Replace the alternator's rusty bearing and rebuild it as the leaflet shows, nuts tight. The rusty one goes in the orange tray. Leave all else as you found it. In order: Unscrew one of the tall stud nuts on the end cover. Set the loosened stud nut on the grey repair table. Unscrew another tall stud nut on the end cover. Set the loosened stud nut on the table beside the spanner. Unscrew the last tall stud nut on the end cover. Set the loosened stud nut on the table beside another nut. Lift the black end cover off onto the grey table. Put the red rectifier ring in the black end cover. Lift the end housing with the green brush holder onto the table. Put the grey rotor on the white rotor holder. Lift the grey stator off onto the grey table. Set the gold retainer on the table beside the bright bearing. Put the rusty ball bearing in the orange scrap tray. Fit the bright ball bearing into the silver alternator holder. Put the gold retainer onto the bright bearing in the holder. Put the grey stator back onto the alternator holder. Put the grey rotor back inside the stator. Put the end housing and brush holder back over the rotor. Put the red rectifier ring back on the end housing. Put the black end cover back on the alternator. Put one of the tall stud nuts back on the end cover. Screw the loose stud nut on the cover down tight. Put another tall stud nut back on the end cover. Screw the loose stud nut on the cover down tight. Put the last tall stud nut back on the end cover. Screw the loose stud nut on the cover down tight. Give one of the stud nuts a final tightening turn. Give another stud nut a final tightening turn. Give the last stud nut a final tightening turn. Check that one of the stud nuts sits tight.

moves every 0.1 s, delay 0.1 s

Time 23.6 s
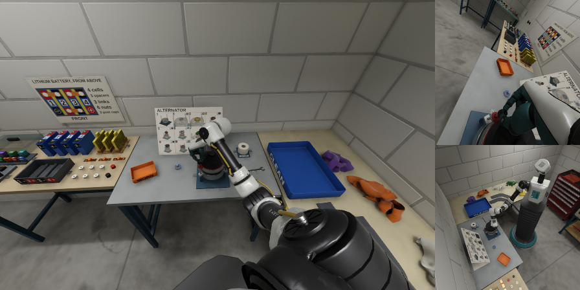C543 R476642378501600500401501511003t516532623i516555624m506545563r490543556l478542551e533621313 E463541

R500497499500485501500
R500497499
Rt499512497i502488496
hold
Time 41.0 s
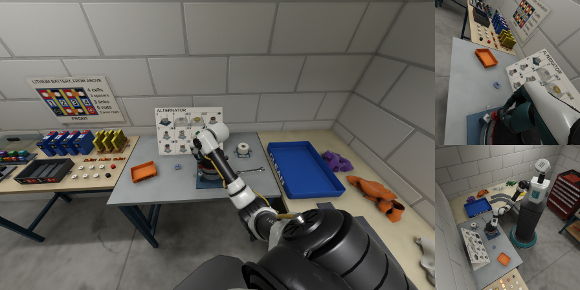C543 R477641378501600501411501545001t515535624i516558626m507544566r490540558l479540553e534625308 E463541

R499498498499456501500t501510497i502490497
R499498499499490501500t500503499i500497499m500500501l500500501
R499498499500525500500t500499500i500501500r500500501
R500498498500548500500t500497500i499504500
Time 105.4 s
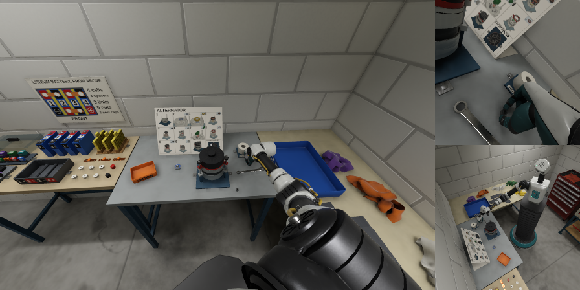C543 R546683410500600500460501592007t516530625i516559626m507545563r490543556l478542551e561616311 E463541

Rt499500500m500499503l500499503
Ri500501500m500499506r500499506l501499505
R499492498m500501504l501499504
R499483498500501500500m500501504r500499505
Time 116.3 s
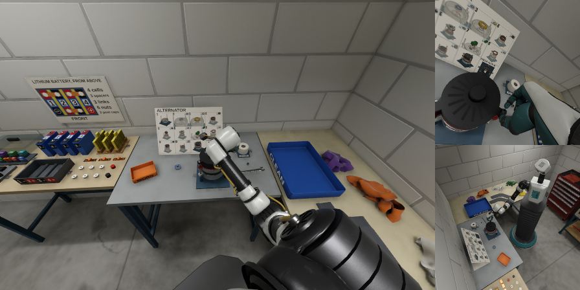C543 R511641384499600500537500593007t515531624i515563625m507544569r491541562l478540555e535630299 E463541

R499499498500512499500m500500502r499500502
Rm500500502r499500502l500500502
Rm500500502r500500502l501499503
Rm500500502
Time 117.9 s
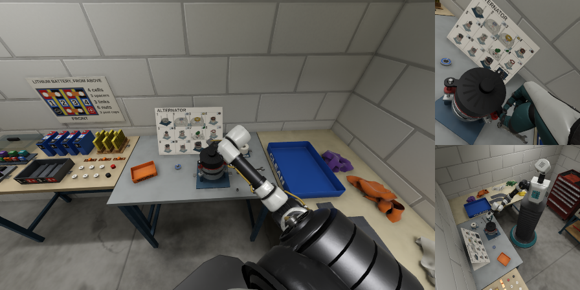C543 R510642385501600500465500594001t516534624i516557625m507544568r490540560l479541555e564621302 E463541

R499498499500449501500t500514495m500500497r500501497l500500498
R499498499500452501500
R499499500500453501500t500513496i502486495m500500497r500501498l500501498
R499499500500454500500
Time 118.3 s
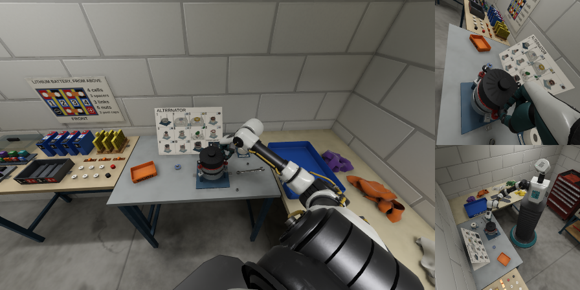C543 R510642384501600500413500550001t516535624i516558625m507544565r490541558l479541552e576607309 E463541

R499499500500452500500
R499498499500456501500t500510497i502489496m500501499r500501499
R499498499500486501500t500503499i501496499m500500501r500501500
R500499500500520500500t500499500i500501500r500500501
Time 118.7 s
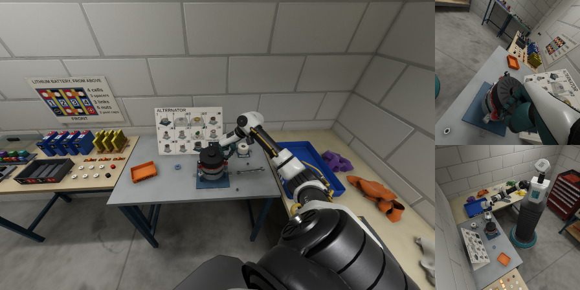C543 R510641384500600500400500503002t516534624i516558625m507544563r490542556l478541551e568607315 E463541

R501499499500541500500t500498500i499504500r500499501
R500498498500546500500t500498500
R499498498500546501500t500498500
R498498499500548501500t500500499
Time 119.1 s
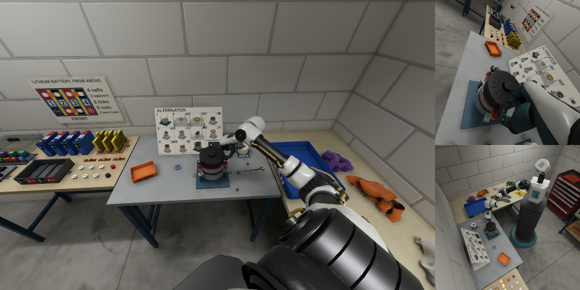C543 R510641385500600500419500559006t516532624i515562625m507544564r490541557l478541551e576608308 E463541

R499499499500550500500
R499499500500553500500t500501500i500501500m500500502r500500502l500499501
R499499500500556500500t500499501m500501504r500500503l500499504
R499499499500558499500m499500504r500499503l500499503
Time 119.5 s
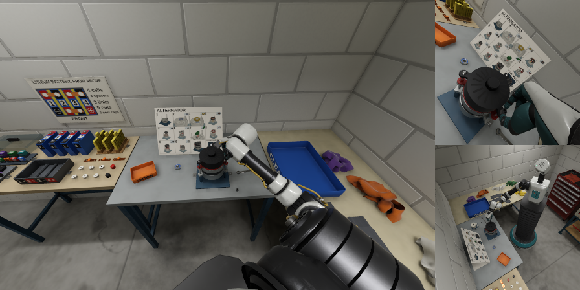C543 R510641385499600500479499598006t516532624i515562625m507544566r490541559l478541553e560624301 E463541

R499499498499558499500t499498500i500495500m499500508r500499507l501498507
R498499498499550499500l501499505
R498499498499537499500i501494500
R499499499499513499500i501494500
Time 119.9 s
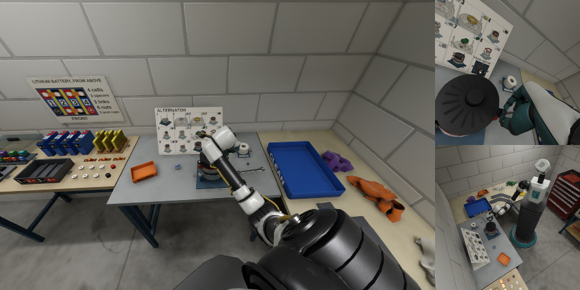C543 R511641385499600501545500589006t515530624i516559626m506544574r490540566l479539559e535630299 E463541

R500499499500489499500t500503500i500496499
R500499499500466499500t501507499i501492497m500500498r500500498l500500499
R500499498500450500500t501512497i502489495m500500497r500500497l500500497
R499498498500443500500t501513496i502488495m500500497
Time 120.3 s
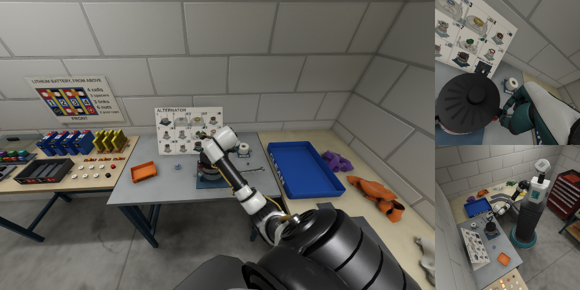C543 R511642385500600500510500600003t516532624i516556625m506544572r491540564l479539558e548629299 E463541

R499498498500442500500i502488495m500500497r500500497l501500497
R499498498500445500500m500500497r500500497
R499498498499447501500m500500497l501501498
R499498498499450501500m500500497r500500497l500500498
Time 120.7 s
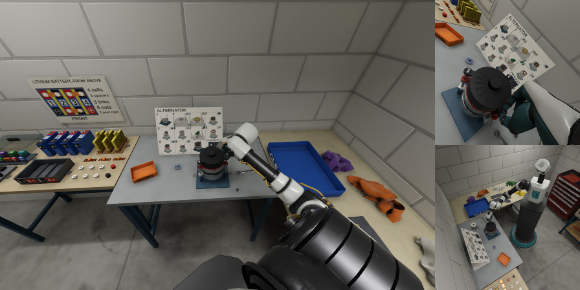C543 R510642385501600500437500578002t516533624i516557625m506544569r491540561l479540555e573613305 E463541

R499497498500452501500
R499498499500454500500t500510497m500500497r499500497l500500498
R500498499500453500500
R500498499500453501500t500508498i502488496m500500498r500501499
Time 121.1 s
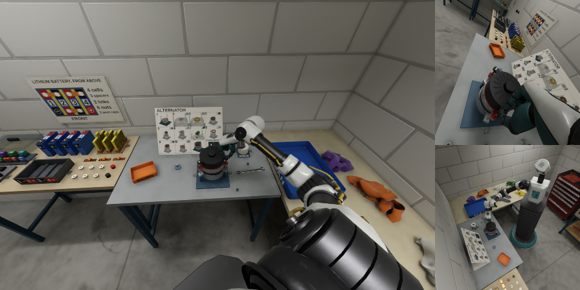C543 R510642385501600500403501524002t515534623i516557625m506544566r490540558l479540553e572607312 E463541

R500497499500478501500t500504499i501495499m500500501
R500498499500514500500t500499500i500501500r500500501l500500501
R502498499500538500500t500498500i499503500
R501498498500545501500
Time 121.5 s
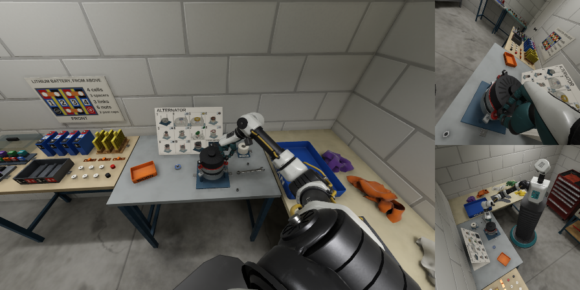C543 R510642384501600500404501528004t515532624i516559626m506544567r490540559l479540553e573606312 E463541

R500498498500546501500t500499500
R499498499500548500500t500502500
R498498499500549500500i500498499
R499499499500552500500
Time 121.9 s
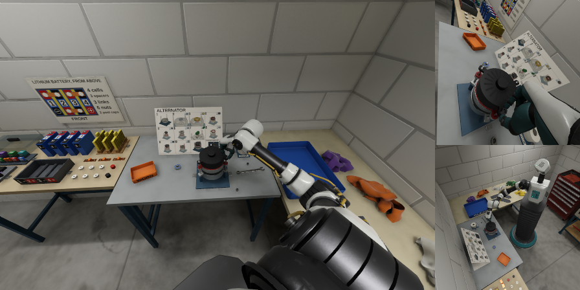C543 R510641385500600500440500580005t515532624i516560625m506544567r490540559l478540553e573613304 E463541

R499499499500556500500
R499499499500558500500
R499499499499559499500t500499500i500501500m500499507r500500504l501499504
R499499498499551499500t501504499i501497499r500500507l500499506
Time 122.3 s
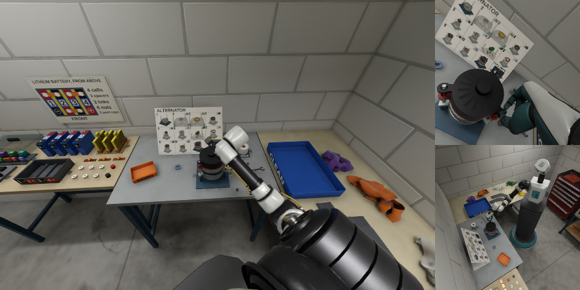C543 R511641385499600501515500599005t515532624i516560625m506544568r490540560l479540554e546629299 E463541

R498499498499540499500t501509497i501491497m500500503r500501503l500500503
R499499499499518499500t502514496i502487496m500500497r500501498l500501498
R499499500499495499500r500500497l501501497
R500499500500470499500t502512497i502490497m500500497r500500497
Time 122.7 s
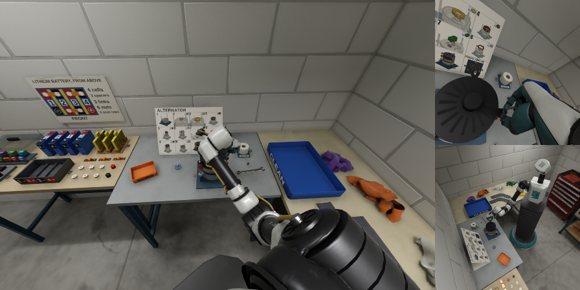C543 R511641385500600500543500590002t514533624i516557624m506544570r490540561l479540556e535630299 E463541

R499498499500452500500t502508498i501495498m500500497r500500497l501501498
R499498499500443500500i500496499m500500497
R499499499500442500500t502510497i501494498m500500497r500501497l500500498
R498499499500444500500t501511497i501492497m500500497l500500498
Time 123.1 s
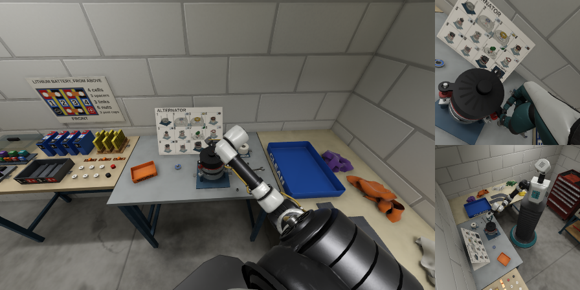C543 R511641385501600500474500597002t516533624i516558625m507544566r490541558l479541553e561623301 E463541

R497499499499446500500t501512496i502490496m500500497
R497499499499449501500t500512496i501489496m500501498r499501499
R498498499500451501500i502488496m500501498r499501499l500501499
R499498499500453501500
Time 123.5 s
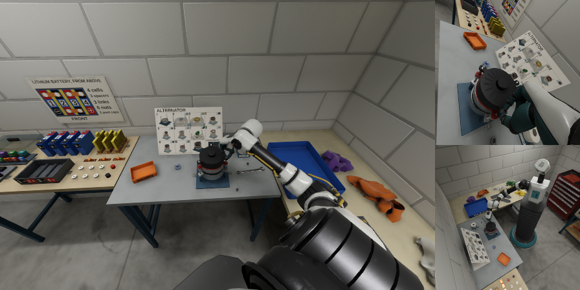C543 R510641385501600500417501555002t515534623i516558625m507545563r490542557l479541552e575608308 E463541

R499499499499453501500r500501499
R499499499499452500500
R498498498500473501500t501505499i501494498
R499498499500508501500t500499500i499500500r500499500
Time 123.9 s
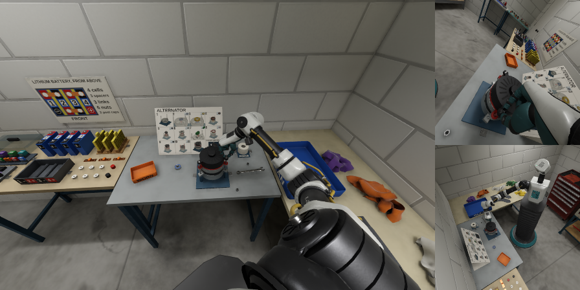C543 R510641384500600500400500502002t514534624i516557625m507545563r490543556l478542551e567607315 E463541

R501499499500535500500t500499500i499503500
R501498498500544500500
R500498498501546500500
R499498499501548500500t500501500
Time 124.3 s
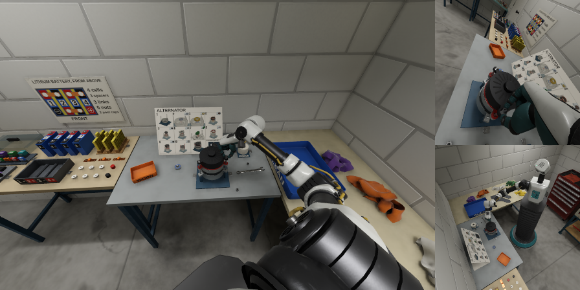C543 R510641385500600500415500553005t514533624i515561625m507545563r490541556l478542551e576607309 E463541

R498499499500549500500i500498500
R499499499500551500500i501498500
R499498500500554500500
R499498499500558500500i500499500
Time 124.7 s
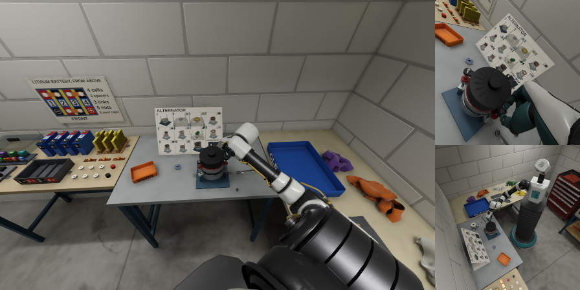C543 R510641385500600500471500596004t514533624i516560625m507545563r490541556l478542551e563622301 E463541

R499499499500560500500
R498499498500554499500t501501499
R497499498499542499500
R498499499499528499500t502502499
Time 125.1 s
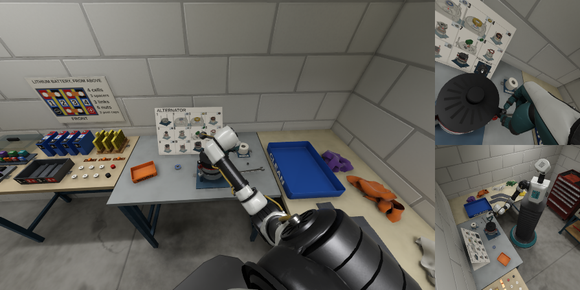C543 R511641385499600501541500591005t514532623i516560625m507545563r490541556l478542551e536630299 E463541

R499499499499514499500
Rt501502500
hold
Rt501502500
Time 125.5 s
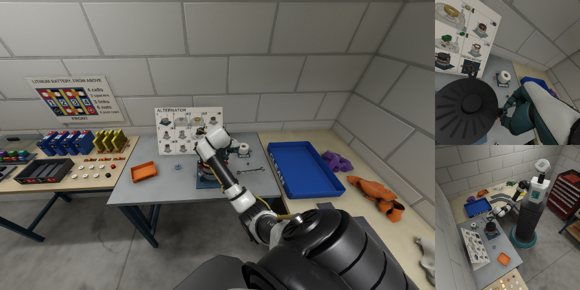C543 R511641384500600500552500585004t515533623i516560625m507545562r490541556l478542551e531630300 E463541

Rt501498501i500496501m500499512r500499510l501498508
R500499499500499500500t500497501i500496500
hold
R500498499500499500500t500505499i501494498m499500502r500500502
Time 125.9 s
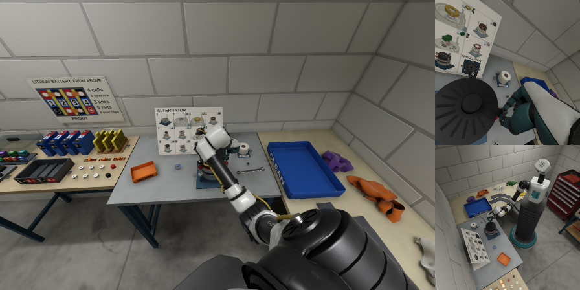C543 R511641384500600500552500586005t515531624i516558626m507543574r490540566l479539559e531630300 E463541

R499498498500497500500t501511497i502490496m500500497r500500497l500500498
R499498498500489500500t501515496i502486495
R499498498500479500500t501513496m500500497r500500497l500500497
R499498499500463500500t501513496i503486494m500500497r500500497l501500498
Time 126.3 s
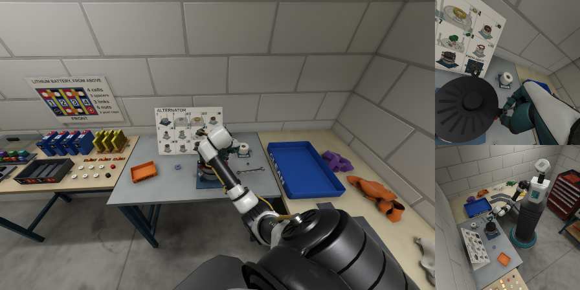C543 R511641384500600500539500592001t515534624i516557626m507544571r490540563l479539557e536630299 E463541

R500498499501450500500m500500497l501501498
R500498499501444500500m500500497r500500497l501501498
R499498499500443501500m500500497r500500497l500500498
R498498498499445501500
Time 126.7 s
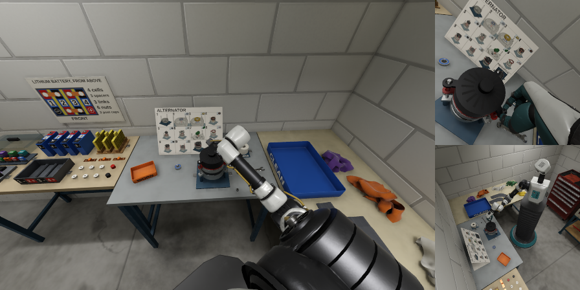C543 R511642385501600500467500594001t516534624i517557625m506544567r490540560l479540554e564621302 E463541

R498498498499448501500i501486495m500500497r500501497l500500498
R499498498500452501500
R499497499500453501500
R499498499500454500500t502511497m500501498r499501499l500501499
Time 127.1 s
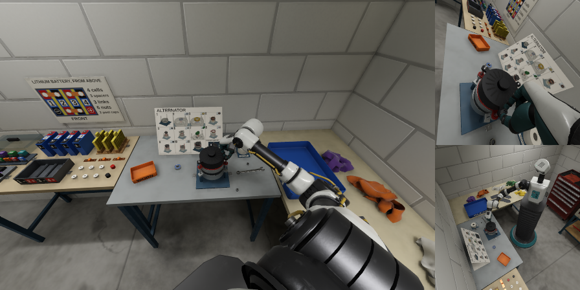C543 R510641384501600500414500552001t515535624i516558625m507544565r490541557l479540552e576607308 E463541

R500498499500452500500
R499498499500455501500t501509497i502488496
R499498499500483501500t500504499i501495499m500500501r501500500
R500498499500517500500t500499500i500501500m500499501l500499501
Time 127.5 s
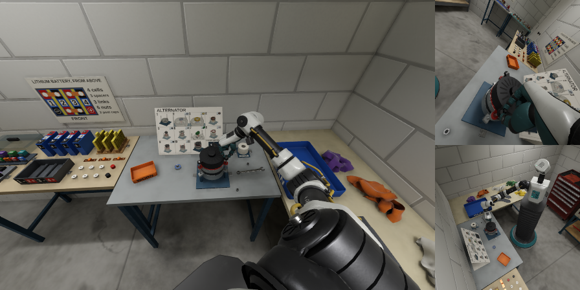C543 R510641384500600500400500502003t516533624i516556625m507545563r490542556l478541551e567607315 E463541

R502498498500540499500t499498500i499504500
R501498498500546500500i499503500
R500498499500547501500t500499500
R499498500500548501500t500501500
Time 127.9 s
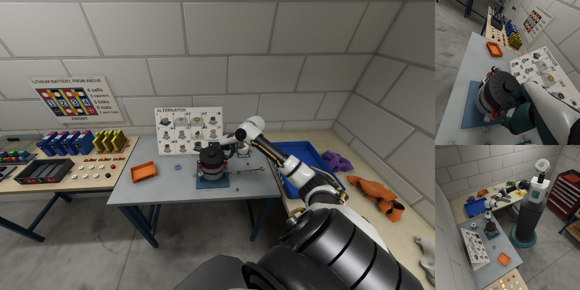C543 R510641385500600500418500557006t515531624i515562626m507544564r491542557l478540552e576608308 E463541

R499499499500550500500i500499499
R499499499500553500500
R499499499501556500500i500502500m500500502r499499502l501500501
R499499499500558499500
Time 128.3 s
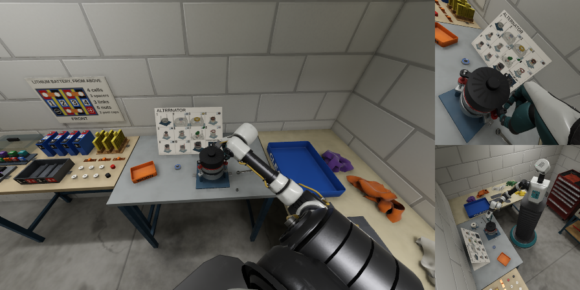C543 R511641385499600500477499597005t515532624i515561625m507544565r491541557l478540552e562623301 E463541

R499499498499559499500t500503500i500497500m500500510r499499509l501499507
R498499498499551499500t500499500i500495500
R497499498500538499500i501494500r500500506
R498499499500515499500i501495500
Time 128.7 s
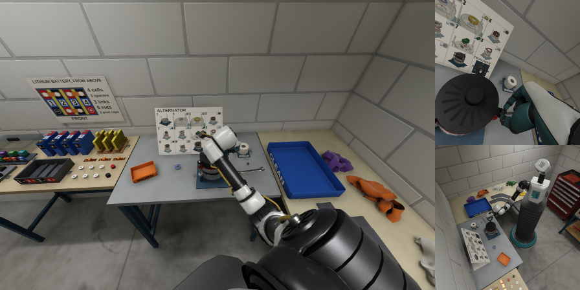C543 R511641384499600501544500590004t514531624i516558626m507544574r490540566l479539559e535630299 E463541

R499499499499492499500t501504499i501497499
R500499499499468499500t501509498i501492497m500500498r500500498l500500499
R500499499500451500500t501513496i502488495m500500497r500500497l500500497
R499498499500443500500t501515496i502487495m500500497l501500497
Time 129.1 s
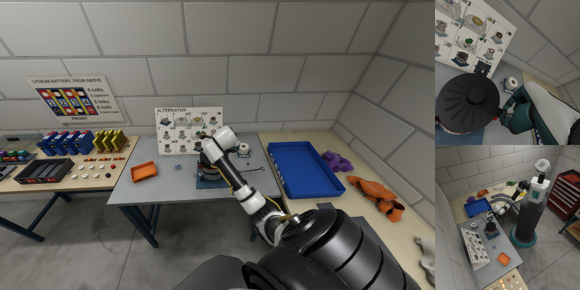C543 R511641385500600500511500599002t515533624i516556625m507544573r490540564l479539558e547629299 E463541

R499498498500442500500m500500497r500500497
R499498498500445500500m500500497r500500497l501501498
R498498498500448501500i502487495m500500497l500500498
R498498499499450501500t500512496m500500497r500500497l500500498
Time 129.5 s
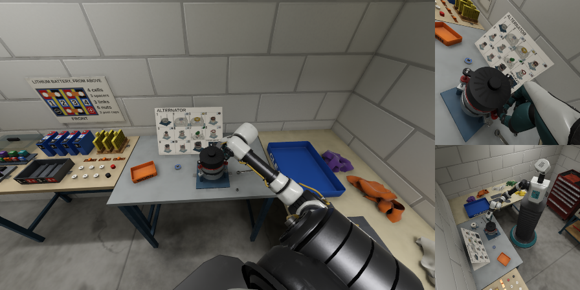C543 R510641385501600500439500579001t516535624i516557625m507544569r490540561l479540555e573614304 E463541

R499498499499451501500m500500497l500500498
R499498499500453501500
R499498499500453500500m500500497r500501498l500501498
R499498499500452500500t500511497i502488496
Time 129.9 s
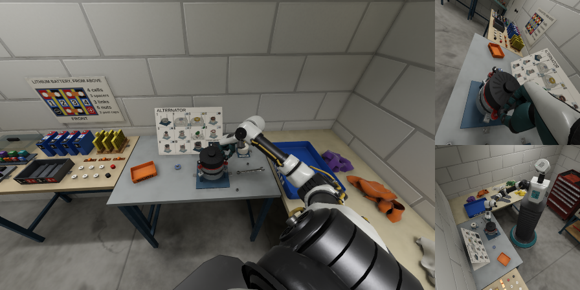C543 R510641384501600500403501526001t515535624i516558625m507544566r490540559l479540553e572606312 E463541

R499498499500475501500t500505499i501494498m500500499r500500499
R500498499500510501500t500499500i500501500m500500502r500499501l500499501
R501498499500536500500t500498500i499503500
R501498498500545500500t500497500i499503500
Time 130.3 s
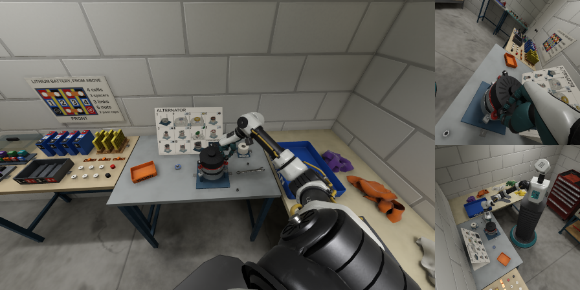C543 R510641384501600500403501525004t515533624i516560626m507544566r490540558l478540553e573606312 E463541

R500498498500547501500
R499498499500548501500t500500499
R498499499500549500500t500501500
R498499499500552500500
